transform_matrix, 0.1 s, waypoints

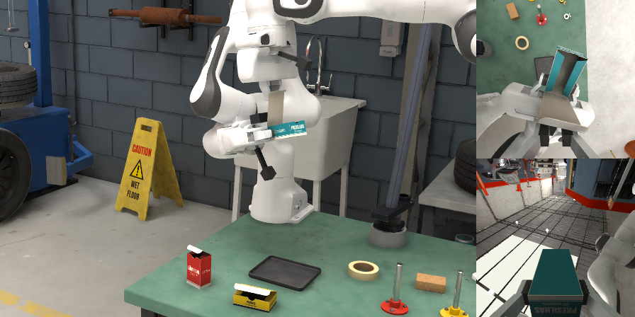R 424 -104 1178, 24 92 32, -97 25 0, 46. L 415 -137 1258, 5 19 -98, 100 5 6, 14. Camera 1604 707 1525, -75 -59 -28, -63 78 3
right matrix: 0.081 -0.967 0.241 0.424 0.312 0.254 0.916 -0.104 -0.947 0.001 0.322 1.178; gripper: 0.046
left matrix: -0.061 0.997 0.052 0.415 0.980 0.050 0.191 -0.137 0.188 0.062 -0.980 1.258; gripper: 0.014

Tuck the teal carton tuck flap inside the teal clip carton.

right matrix: 0.082 -0.965 0.247 0.424 0.310 0.261 0.914 -0.104 -0.947 0.002 0.320 1.178; gripper: 0.036
left matrix: -0.603 0.797 -0.026 0.429 0.797 0.600 -0.069 -0.090 -0.039 -0.063 -0.997 1.262
